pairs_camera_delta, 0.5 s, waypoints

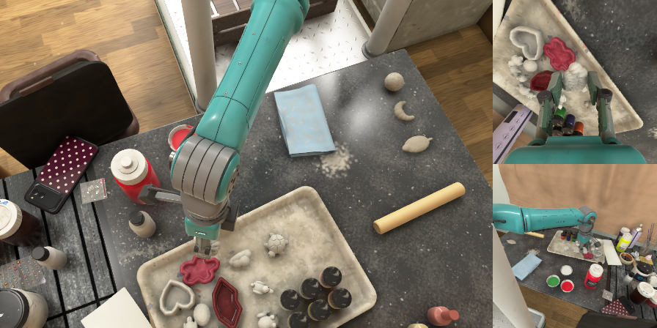R -68 133 740, -7 54 84, 20 -82 54, 38. Camera 1272, 2 -37 -93

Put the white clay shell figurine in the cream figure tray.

position x=+158 y=-23 z=+26 rotation rx=+1.1 ry=-11.4 rz=-29.7 grip=-6
